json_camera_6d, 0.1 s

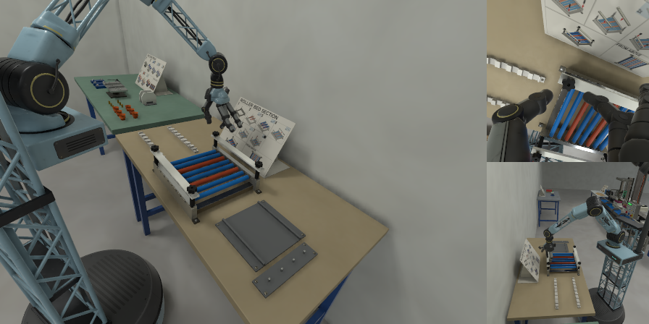R -138 -198 1164, -10 84 54, 84 36 -40, 55, tips 0 -40 176, 30 124 158, 0 39 178, -30 120 161. Base. Camera 1519, 10 -84 -53
{"arm": {"position": [-0.138, -0.198, 1.164], "rotation": [0.528, -0.413, 0.742, 0.844, 0.356, -0.401], "gripper": 0.055, "thumb": [0.000, -0.040, 0.176], "index": [0.030, 0.124, 0.158], "middle": [0.000, 0.039, 0.178], "ring": [-0.030, 0.120, 0.161]}, "base": [0.000, 0.000, 0.000]}

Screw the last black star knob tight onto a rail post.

{"arm": {"position": [-0.141, -0.227, 1.140], "rotation": [0.526, -0.409, 0.745, 0.844, 0.357, -0.400], "gripper": 0.077, "thumb": [0.000, -0.053, 0.176], "index": [0.030, 0.125, 0.157], "middle": [0.000, 0.051, 0.178], "ring": [-0.030, 0.125, 0.157]}, "base": [0.000, 0.000, 0.000]}
